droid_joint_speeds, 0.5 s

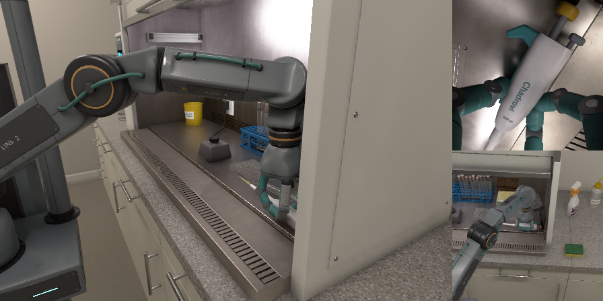R joints -59 53 45 -28 96 124, 397 567 17, 0 4 -100, -8 -100 -4, 20, tips 0 -26 146, 5 13 140, -7 13 140. Torso joints 419. Camera 777 222 323, -82 47 -32, 50 87 -1

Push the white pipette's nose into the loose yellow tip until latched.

[0.00, 0.00, 0.00, 0.00, 0.00, 0.00, 0.96, 0.000, 0.002, -0.002, 0.014, -0.008, 0.009, -0.011, -0.009, 0.006, 0.000]
